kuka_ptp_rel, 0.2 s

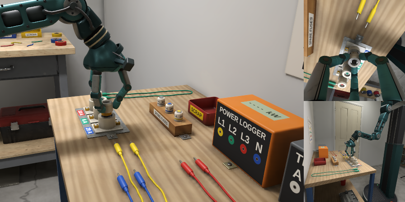R joints -17 14 86 -9 -61 -165, 517 115 70, 0 0 -100, -100 -7 0, 28, tips 0 -23 152, 19 11 152, -19 11 152. Torso joints 825. Base. Camera 505 -589 347, 17 92 -36, 98 -17 3

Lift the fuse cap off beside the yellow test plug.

GRIP(13.6)
